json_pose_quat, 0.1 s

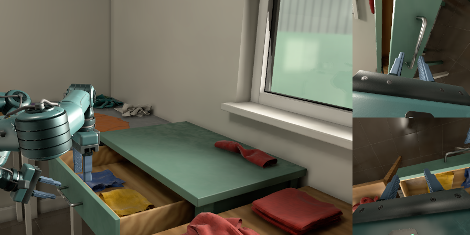R 419 -204 900, 0 0 -100, 1 100 0, 60. L 410 30 757, 90 1 -43, -43 -1 -90, 33. Base. Camera 84 -1106 1291, 56 79 -24, 82 -57 4
{"right": {"position": [0.419, -0.204, 0.900], "rotation": [0.001, -0.004, -1.000, -0.002], "gripper": 0.060}, "left": {"position": [0.410, 0.030, 0.757], "rotation": [0.378, -0.604, 0.594, -0.374], "gripper": 0.033}, "base": [0.000, 0.000, 0.000]}

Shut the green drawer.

{"left": {"position": [0.411, 0.024, 0.742], "rotation": [0.402, -0.585, 0.585, -0.393]}}
